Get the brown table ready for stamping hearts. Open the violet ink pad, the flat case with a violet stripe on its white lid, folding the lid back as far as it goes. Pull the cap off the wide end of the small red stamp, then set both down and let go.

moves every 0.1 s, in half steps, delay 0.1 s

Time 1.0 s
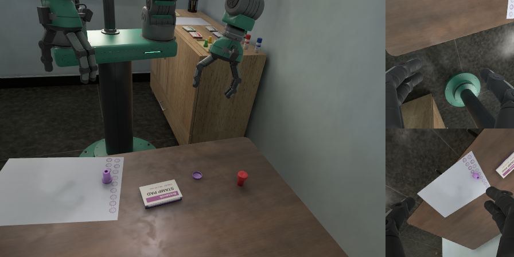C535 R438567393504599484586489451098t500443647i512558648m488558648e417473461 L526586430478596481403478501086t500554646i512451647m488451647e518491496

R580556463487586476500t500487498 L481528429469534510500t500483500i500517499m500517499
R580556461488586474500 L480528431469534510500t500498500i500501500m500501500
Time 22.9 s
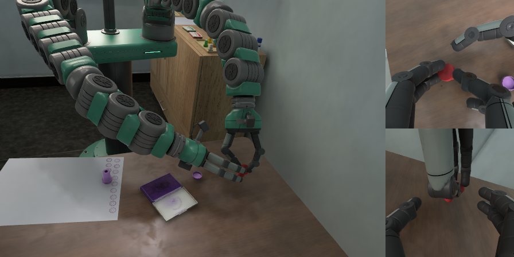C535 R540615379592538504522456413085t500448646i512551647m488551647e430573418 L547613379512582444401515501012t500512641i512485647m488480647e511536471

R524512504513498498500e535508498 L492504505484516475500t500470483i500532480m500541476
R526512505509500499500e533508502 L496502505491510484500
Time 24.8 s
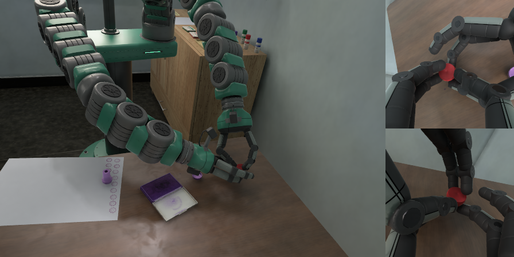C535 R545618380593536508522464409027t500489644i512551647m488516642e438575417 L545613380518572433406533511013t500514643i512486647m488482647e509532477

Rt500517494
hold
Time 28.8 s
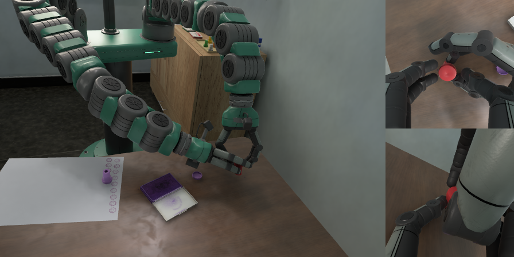C535 R545617383594534495518438424026t500490646i512551647m488514642e432574423 L545612383509593464400510499032t500525645i512476647m488476646e511541465

L500500500t500495500i500505500m500505500
Lt500495500i500505500
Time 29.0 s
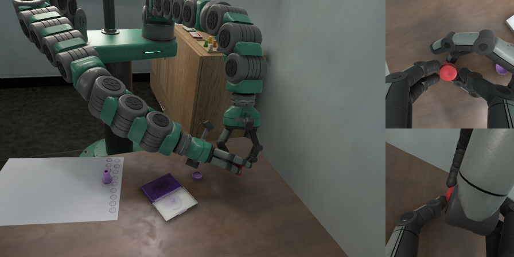C535 R545617383594534495518438424026t500490646i512551647m488514642e432574423 L545612384508593464400508499028t500523645i512478647m488477646e512541466

L500500500t500495500i500505500m500505500
Lt500501500i500500499m500505500
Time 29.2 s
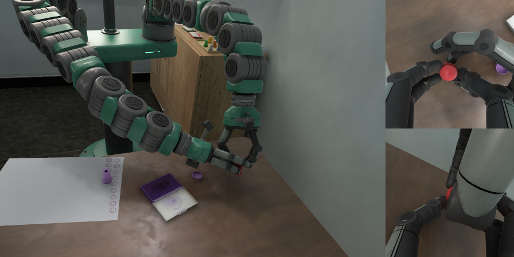C535 R545617383594534495518438424026t500490646i512551647m488514642e432574423 L545612384508593464400508499022t500520646i512481647m488481646e512541466

Lt500492497i500506498m500505498
Lt500476488i500519492m500517493
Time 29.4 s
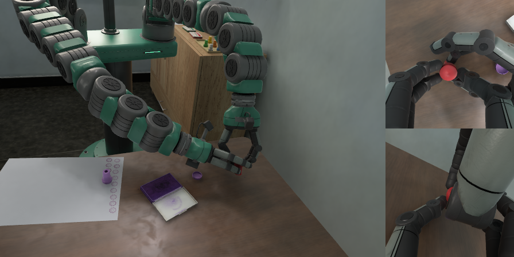C535 R545617383594534495518438424026t500490646i512551647m488514642e432574423 L545612384508593464400508499021t500519646i512481647m488482647e512541466

L500498500t500468482i500525489m500523489
L499494502t500470484
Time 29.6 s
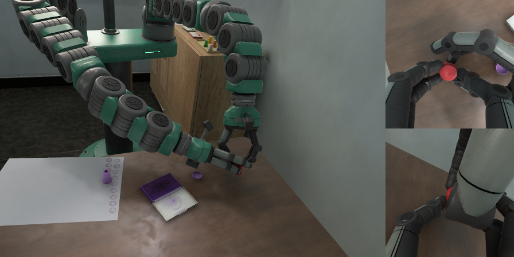C535 R545617383594534495518438424026t500490646i512551647m488514642e432574423 L545612384508593464400508499020t500519645i512482646m488482647e512541466

L501490504t500472485
L500486506t500471483i500526488m500525488
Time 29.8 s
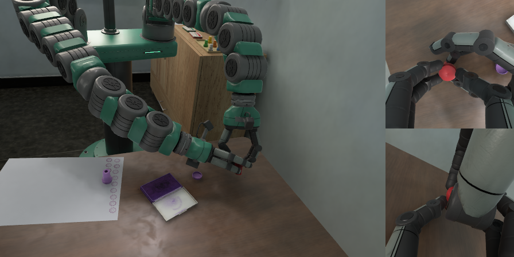C535 R545617383594534496518438424026t500490646i512551647m488514642e432574423 L545612384508593464400508499016t500516644i512483646m488483646e512541466

L500482506t500467480i500529486m500528486
L497480508t500465478i500530485m500530485
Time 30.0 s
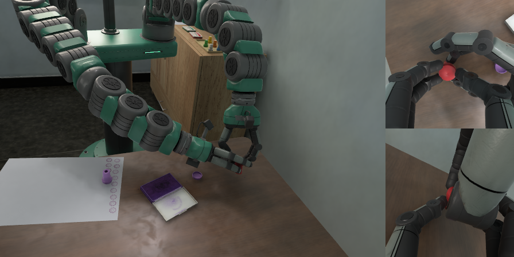C535 R545617383594533496518438424026t500490646i512551647m488514642e431574423 L545612384508593464400508499016t500516644i512483646m488483646e512539466

L497482509m500531484
L498480510t500464477i500530485
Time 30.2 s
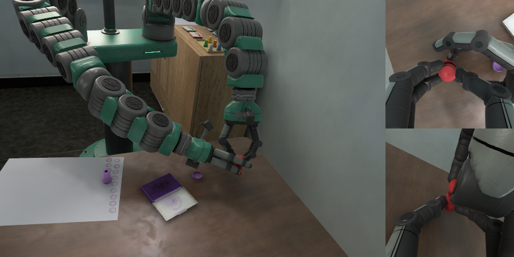C535 R545617383594534495518438424026t500490646i512551647m488514642e432574423 L545609385508593464400508499016t500516644i512484646m488483646e512537467

L501484504t500464476i500531484m500532483
Lt500463476
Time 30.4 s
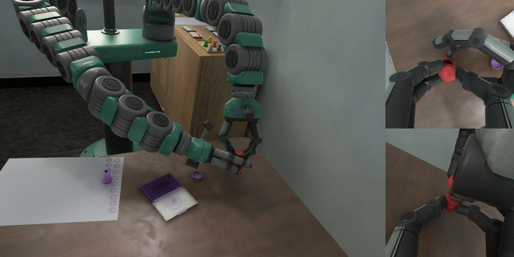C535 R545617383594534495518438424026t500490646i512551647m488514642e432574423 L545607386508593464400508499015t500515644i512484646m488483646e512533468

Li500532483m500533482
hold
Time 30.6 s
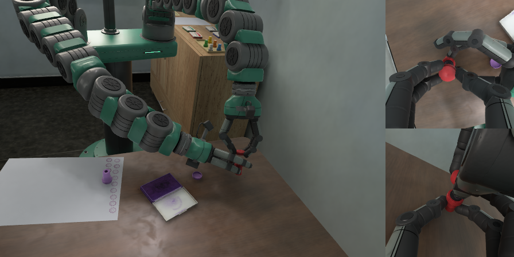C535 R545617383594534495518438424026t500490646i512551647m488514642e432574423 L545606386508593464400508499015t500515644i512484646m488483646e512533468

hold
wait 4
L509496512
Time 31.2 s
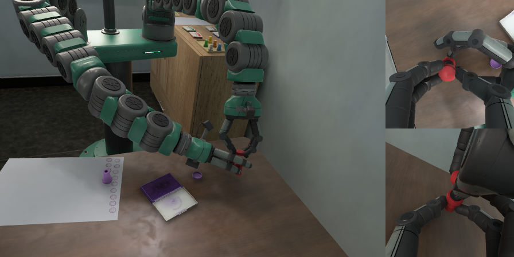C535 R545617383594534495518438424026t500490646i512551647m488514642e432574423 L545606386508593464400508499015t500515644i512484646m488483646e512533468

L518496528
L518502556508500503500
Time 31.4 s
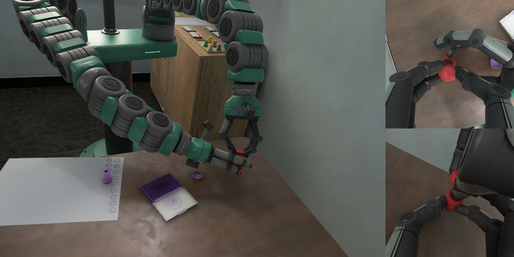C535 R545617383594534495518438424026t500490646i512551647m488514642e432574423 L545606386508593464400508499015t500515644i512484646m488483646e512532468

L509516576518500504500
L501518579530500507500
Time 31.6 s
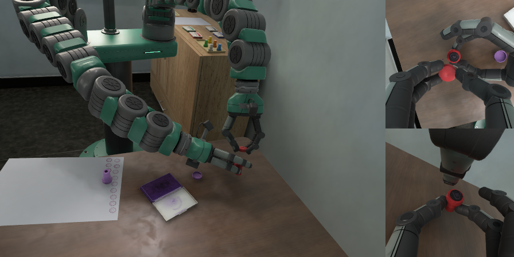C535 R545617383594534495518438424026t500490646i512551647m488514642e432574423 L547606392508593465400508500015t500515644i512484646m488483646e514528471

L498528576540500508500
L496532569542500509500
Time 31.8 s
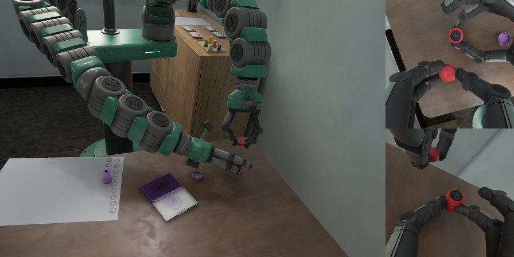C535 R545617383594534495518438424026t500490646i512551647m488514642e432574423 L547608400506596473400506500015t500515644i512484646m488483646e515525473

L493540559537500509500
L493532538526500505500
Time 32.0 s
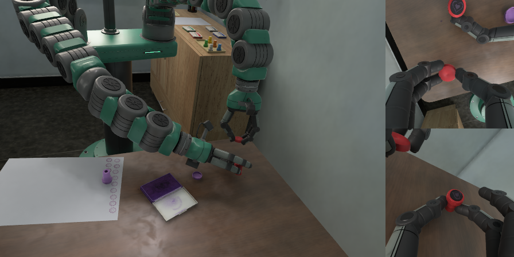C535 R545617383594534495518438424026t500490646i512551647m488514642e432574423 L547611408503599487400503501015t500515644i512484646m488483646e516529471

L496528522516500504500
L499514508508500501500
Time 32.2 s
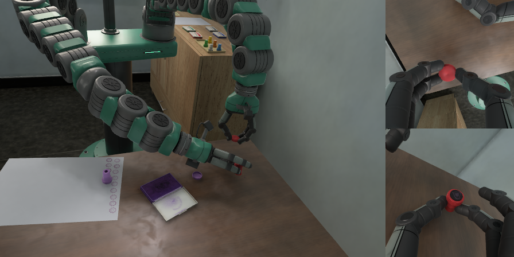C535 R545617383594534495518438424026t500490646i512551647m488514642e432574423 L546615412501600497400501501015t500515644i512484646m488483646e516533469

hold
L500502500502500501500
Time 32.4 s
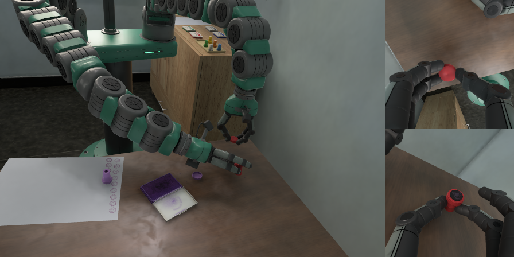C535 R545617383594534495518438424026t500490646i512551647m488514642e432574423 L546616413500600499400500501015t500515644i512484646m488483646e516536468

hold
hold
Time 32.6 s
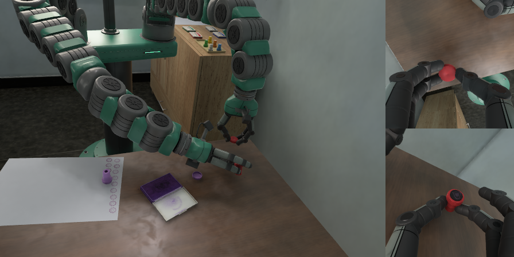C535 R545617383594534495518438424026t500490646i512551647m488514642e432574423 L546616413500600500400500501015t500515644i512484646m488483646e516537468

R502504494512500502500 L498506499
R503508491523500506500 L500514500
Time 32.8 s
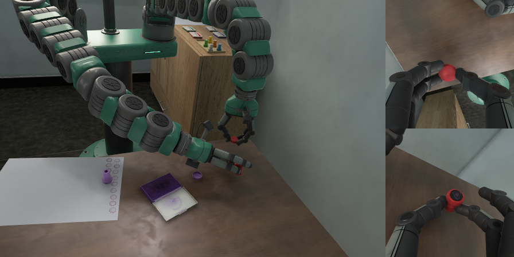C535 R545617383594534495518438424026t500490646i512551647m488514642e432574423 L546617413500600500400500501015t500515644i512484646m488483646e516537468

R505510487533500510500e534480478 L500520500
R507510488540500513500e535492479 L500520500t500464477m500534481
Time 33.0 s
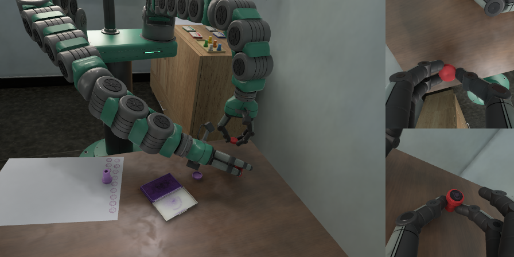C535 R545618383594535497519443420026t500490646i512551647m488514642e434573421 L546617413500600500400500501015t500515644i512484646m488483646e516538468

R507512488539500514500e537510481 L500520500
R504516489527500512500e529518489 L500520500
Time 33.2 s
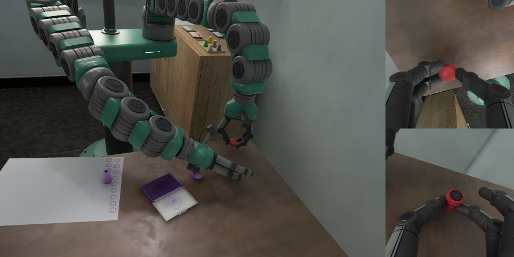C535 R545620381592539503521457412026t500490646i512551647m488514642e437572419 L546620413500600500400500501015t500515644i512484646m488483646e516539468

R501520492e520518497 L500520500
R502516494504502501500e511512500 L500514500
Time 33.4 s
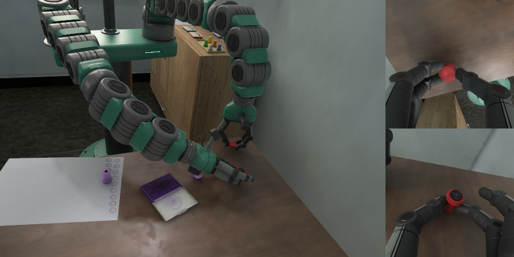C535 R546621380590543508523468408026t500490646i512551647m488514642e441573418 L546622413500600500400500501015t500515644i512484646m488483646e516540467

R502510501 L500510500
hold
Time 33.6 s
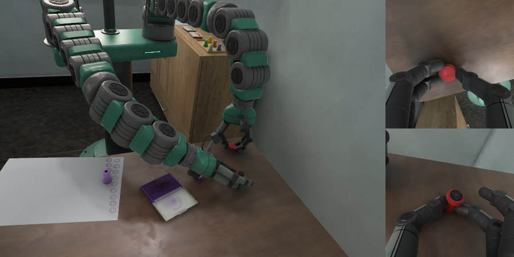C535 R546622379590543508523470408026t500490646i512551647m488514642e442575418 L546623413500600500400500501015t500515644i512484646m488483646e516541467

R498504499
hold
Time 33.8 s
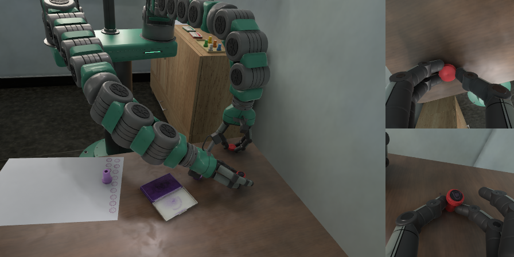C535 R546623379590543508523470407026t500490646i512551647m488514642e442575418 L546624413500600500400500501015t500515644i512484646m488483646e516541467

hold
L500500500
Rt500513494m500480490
Rt500483499m500516499
Rt500480497m500515497
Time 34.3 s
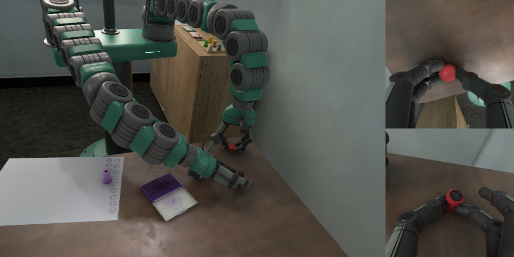C535 R546623379590543508523470407026t500490646i512551647m488514642e442575418 L546624413500600500400500501015t500515644i512484646m488483646e516541467

Rt500482496m500514497
Rt500490499m500510502
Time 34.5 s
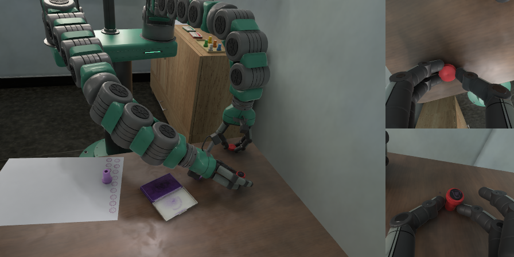C535 R546623379590543508523470407040t500479645i512551647m488522641e442575418 L546624413500600500400500501015t500515644i512484646m488483646e516541467

Rt500497503m500501504
Rt500500504m500497504
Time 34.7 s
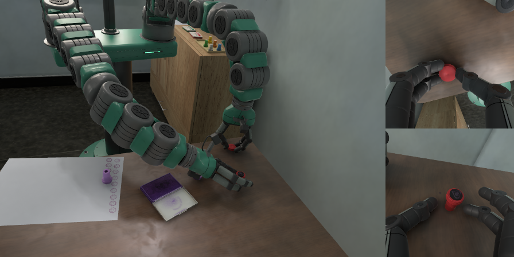C535 R546623379590543508523470407050t500473642i512551647m488528640e442575418 L546624413500600500400500501015t500515644i512484646m488483646e516541467

hold
hold
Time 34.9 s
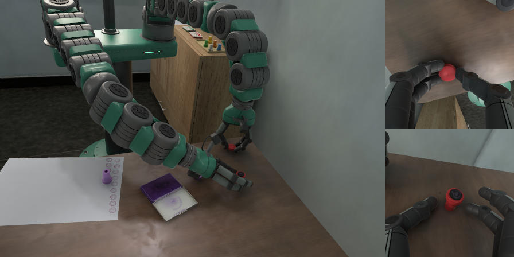C535 R546623379590543508523470407050t500473644i512551647m488530643e442575418 L546624413500600500400500501015t500515644i512484646m488483646e516541467

Rm500498500
hold
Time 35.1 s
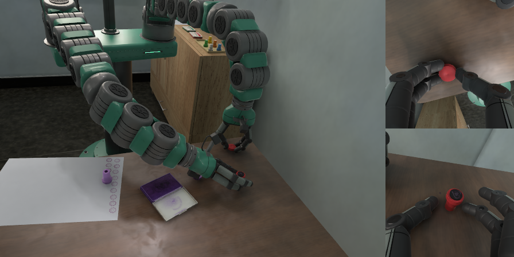C535 R546623379590543508523470407046t500474646i512551647m488525644e442575418 L546624413500600500400500501015t500515644i512484646m488483646e516541467

hold
R496500501 Lt500473486i500523489m500526487
R489494500 Lt500492497i500507498m500508497
R477482498 Lt500501500i500499500m500499500
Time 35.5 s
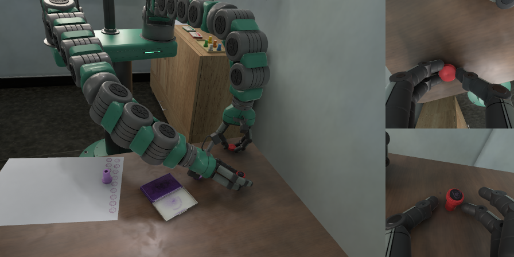C535 R546623379590543508523470407046t500475646i512551647m488525644e441574418 L546624413500600500400500501015t500516644i512484646m488483646e516541467

R468470495m500500501 Lt500501500i500499500m500499500
R460460494m500500502 Lt500501500i500499500m500498500
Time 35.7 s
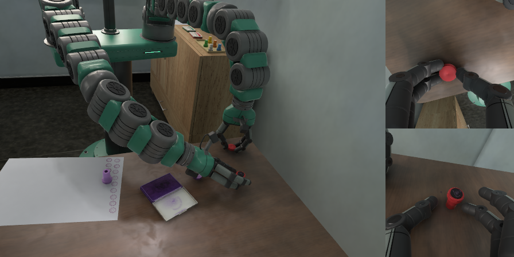C535 R544622380590543508523470407047t500473646i512551647m488525644e440572417 L546624413500600500400500501018t500517645i512483646m488482646e516541467

R459452496 Lt500501500i500499500m500498500
R457448495m500499502 Lt500506500i500494500m500494500
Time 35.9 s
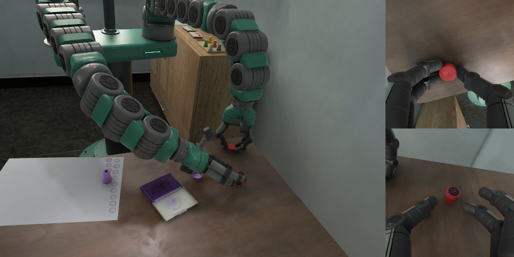C535 R541619379590543508523470407048t500473646i512551647m488525644e436566416 L546624413500600500400500501021t500519645i512481647m488481647e516541467

R461444496 L500498500t500514500i500487500m500488500
R463442495 L500488500
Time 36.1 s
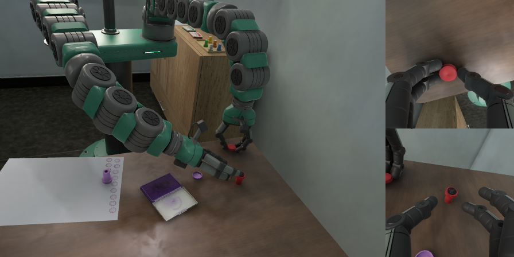C535 R536614379590543508522470407048t500473646i512551647m488525645e432559416 L546624413500600500400500501023t500520645i512481647m488479647e516541467

R467444498 L499472502t500508501i500493500m500494500
R471446498 L498446506
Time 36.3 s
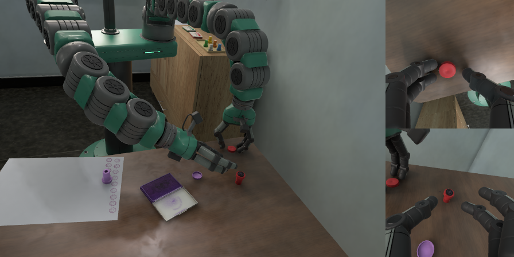C535 R531607378590543508522470407047t500473646i512551647m488525646e429553416 L546623413500600500400500501042t500530645i512471647m488471647e516541467

R477454498 L495422513
R484466498 L489404524e485414524
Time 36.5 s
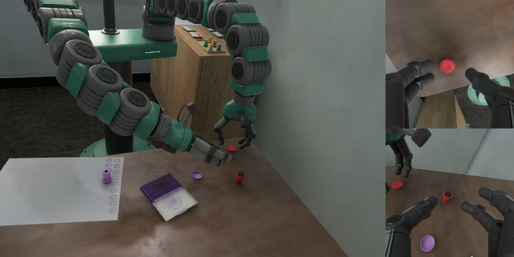C535 R528601378590543508522470407047t500473646i512551647m488525646e427547417 L546619414500600500400500501046t500532646i512469647m488469647e516537468

R489480500 L485398535e481400534
R496492501 L483420536
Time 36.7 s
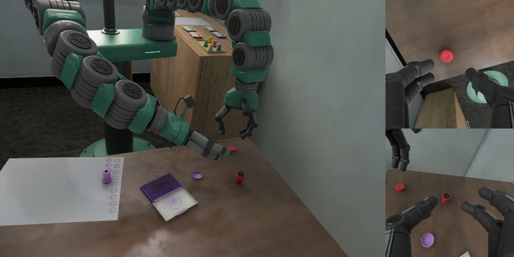C535 R526597377590543508522470407047t500473646i512551647m488525646e426543417 L545609416500600500400500501046t500532646i512469647m488469647e515528471

L486446533
L491472518
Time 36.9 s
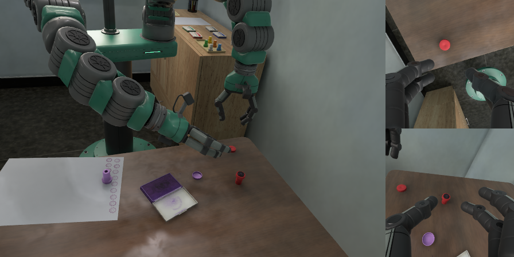C535 R526596377590543508523470407047t500473646i512551647m488525646e426542417 L544601419500600500400500501046t500532646i512469647m488469647e513518475

L497492509
hold
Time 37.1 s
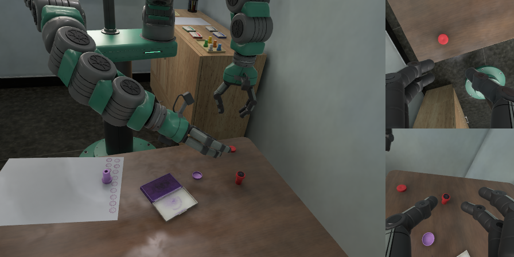C535 R526596377590543508523470407047t500473646i512551647m488525646e426542417 L542597422500600500400500501046t500532646i512469647m488469647e513513477

hold
hold
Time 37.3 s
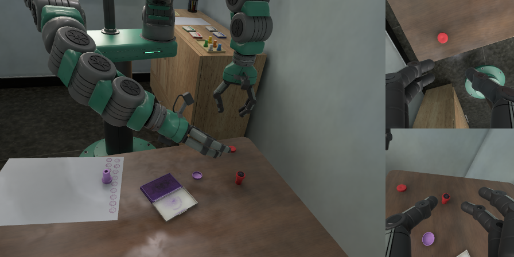C535 R526596377590543508523470407047t500473646i512551647m488525646e426542417 L542597423500600500400500501046t500532646i512469647m488469647e513513477

hold
hold
